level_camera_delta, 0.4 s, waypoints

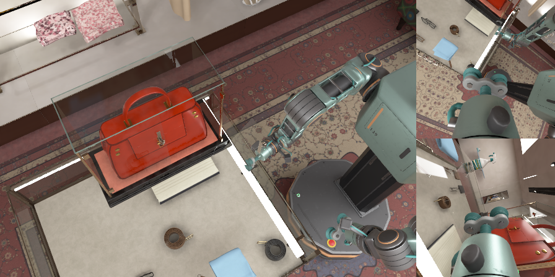R 132 1318 538, -75 2 -66, -3 -100 1, 0. L 323 999 237, -35 82 46, 67 -12 73, 40. Camera 2362, -1 90 44, 100 1 0

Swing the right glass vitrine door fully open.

R513503502500498502500 L502500498500500500500
